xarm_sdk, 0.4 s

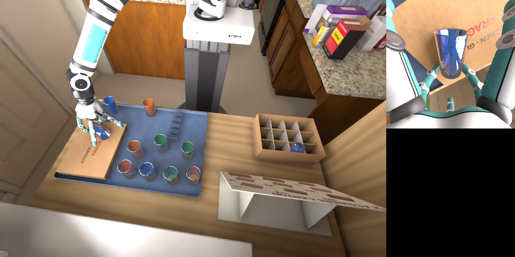R 588 -459 868, 20 -10 -97, 17 -98 14, 158, tips 0 -118 127, 111 -36 129, 19 26 153, -69 95 129, -28 -9 152. Base. Camera 986 47 1552, -56 -6 -83, -14 99 2
arm.set_servo_cartesian([587.6, -458.7, 867.6, 172.1, -10.5, 11.0])
arm.set_gripper_position(850)
arm.move_thumb(0.0, -118.4, 126.9)
arm.move_index(111.5, -36.0, 129.5)
arm.move_middle(19.2, 26.2, 152.8)
arm.move_ring(-69.0, 94.6, 129.4)
arm.move_little(-28.4, -9.4, 152.2)
base.move(0.0, 0.0, 0.0)

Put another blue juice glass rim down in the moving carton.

arm.set_servo_cartesian([591.7, -451.6, 885.3, 175.7, -6.1, 9.9])
arm.move_thumb(0.0, -118.5, 126.8)
arm.move_index(111.4, -36.0, 129.5)
arm.move_middle(15.1, 22.8, 151.7)
arm.move_ring(-69.4, 95.1, 128.8)
arm.move_little(-23.5, -6.6, 151.9)
